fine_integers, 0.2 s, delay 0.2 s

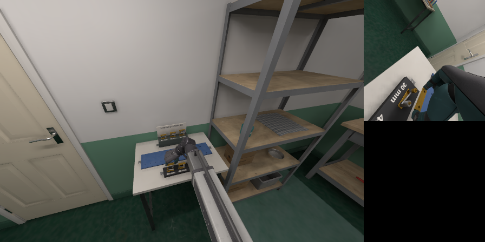R 584 307 82, 25 9 -96, -36 93 0, 25, tips 15 16 122, 15 78 123, 7 32 69, -8 29 65, -17 31 56. Base. Camera 43 180 783, 84 8 -53, 9 -100 0
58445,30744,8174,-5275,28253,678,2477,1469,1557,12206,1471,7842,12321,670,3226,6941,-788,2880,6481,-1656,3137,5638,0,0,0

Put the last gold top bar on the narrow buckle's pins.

57662,31201,6526,-5306,28306,754,922,1524,2300,12103,1544,7133,12306,668,3234,6943,-811,2899,6365,-1658,3081,5764,2,2,1
